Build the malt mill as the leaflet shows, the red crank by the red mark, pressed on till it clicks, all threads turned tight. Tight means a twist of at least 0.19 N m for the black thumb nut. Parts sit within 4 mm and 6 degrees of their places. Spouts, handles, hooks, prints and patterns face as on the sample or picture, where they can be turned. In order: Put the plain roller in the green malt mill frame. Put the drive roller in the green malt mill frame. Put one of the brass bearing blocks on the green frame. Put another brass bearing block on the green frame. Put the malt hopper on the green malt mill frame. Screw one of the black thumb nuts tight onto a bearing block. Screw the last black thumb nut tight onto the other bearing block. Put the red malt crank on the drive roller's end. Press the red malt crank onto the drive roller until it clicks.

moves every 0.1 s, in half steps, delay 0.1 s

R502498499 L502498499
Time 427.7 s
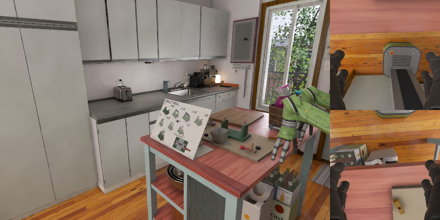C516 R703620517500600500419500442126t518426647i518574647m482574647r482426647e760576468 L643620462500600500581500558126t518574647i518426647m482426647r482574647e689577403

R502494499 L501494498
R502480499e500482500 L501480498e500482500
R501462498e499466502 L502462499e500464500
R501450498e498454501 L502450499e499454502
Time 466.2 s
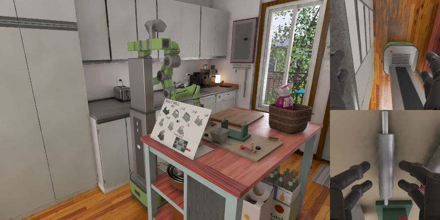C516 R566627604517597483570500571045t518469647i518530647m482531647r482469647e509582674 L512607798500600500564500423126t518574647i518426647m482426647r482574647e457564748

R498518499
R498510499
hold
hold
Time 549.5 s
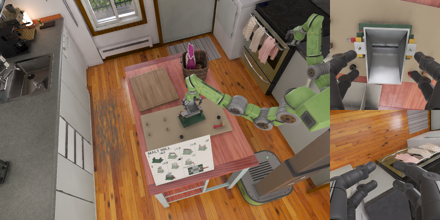C557 R711767559492590543501457590026t518479646i518521647m482521646r482478647e726762475 L523805457500600501593500536093t518555647i518446647m482446646r482554646e588759418

hold
L520498498t500495500i500503500m500503500r500497500
L540498499500502500500t500490500i500509500m500509500r500491500
L571496499500506500500t500487500i500512500m500512500r500488500
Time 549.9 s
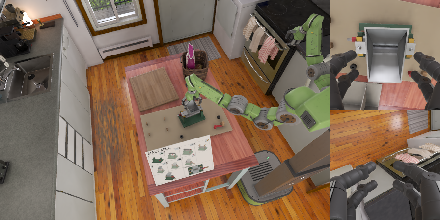C557 R711767559492590543501457590026t518479646i518521647m482521646r482478647e726762475 L524805457500600500593500536092t518554647i518446646m482446646r482554646e589759418

L597496499500508500500t500491500i500512500m500512500r500488500
L618498501500508500500i500512500m500512500r500488500
L622500500500508500500t500497500i500512500m500512500r500488500
L618504499500508498500t500496500i500512500m500512500r500488500e579520475
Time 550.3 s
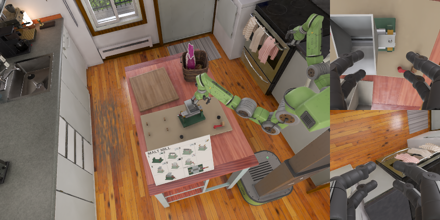C557 R711767559492590543501457590026t518479646i518521647m482521646r482478647e727762475 L542804457499600501595501531066t518541647i518460646m482460646r482540646e604763413

L609510498497508496500t500492500i500505500m500505500r500495500
L596526501497506496500t500489500i500505500m500504500r500496500
L582540501500506498500t500495500i500507499m500507499r500493499
L565560498500506498500i500502500m500502500r500498500
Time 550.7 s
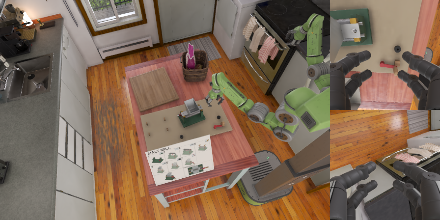C557 R712767559492590543501457590026t518479646i518521647m482521646r482478647e726762475 L567808457499600500597501526045t518531647i518470647m482470647r482530647e622772406

L548574497t500498500i500501500m500501500r500499500
L530590499t500491498i500509498m500509498r500491498
L518600499t500498500i500499500m500499500r500501500
L508600499t500500501
